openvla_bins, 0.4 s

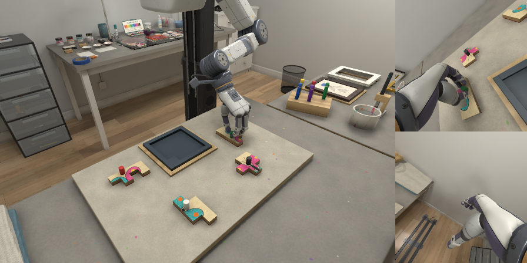R -484 -483 592, 2 82 57, -75 39 -54, 96, tips 15 -12 123, 21 106 124, 4 106 125, -13 107 122, -28 104 102. L 114 -1 788, 2 82 57, -66 -41 62, 15, tips 15 -31 124, 24 -61 125, 6 -61 126, -10 -41 66, -21 -39 60. Camera 509, -2 -82 -57

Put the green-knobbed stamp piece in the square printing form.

128 128 128 128 128 128 255 128 128 128 128 128 128 128 128 128 128 128 128 128 128 128 128 131 130 128 128 128 0 128 127 128 128 132 128 128 132 128 128 128 128 128 128 128
